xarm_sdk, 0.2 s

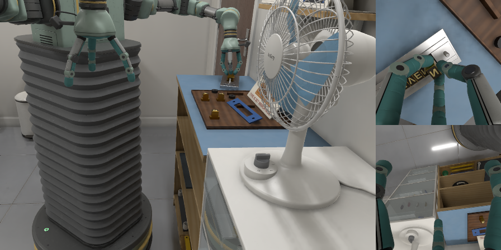R 384 -239 199, 0 0 -100, 0 100 0, 142, tips 0 -82 147, 71 41 147, -71 41 147. L 386 522 71, 22 -17 -96, 33 -91 24, 11, tips 0 5 145, 16 -8 148, -17 -7 148. Base. Camera 950 -710 391, -49 77 -41, 83 55 5
right.set_servo_cartesian([383.9, -239.2, 199.0, -179.9, -0.1, -180.0])
right.set_gripper_position(850)
right.move_thumb(0.0, -81.8, 146.7)
right.move_index(70.7, 40.8, 146.7)
right.move_middle(-70.7, 40.8, 146.7)
left.set_servo_cartesian([386.2, 522.3, 71.4, 165.9, -8.1, 22.2])
left.set_gripper_position(67)
left.move_thumb(0.0, 5.0, 144.9)
left.move_index(15.9, -8.0, 147.7)
left.move_middle(-16.5, -7.5, 147.8)
base.move(0.0, 0.0, 0.0)

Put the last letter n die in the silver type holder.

right.set_servo_cartesian([383.9, -239.4, 199.0, -180.0, -0.1, -180.0])
left.set_servo_cartesian([385.7, 522.6, 60.0, 166.0, -8.3, 22.0])
left.set_gripper_position(0)
left.move_thumb(0.0, 1.2, 143.1)
left.move_index(-1.9, -2.7, 139.1)
left.move_middle(-0.1, -3.2, 140.3)
base.move(0.0, -0.1, 0.0)
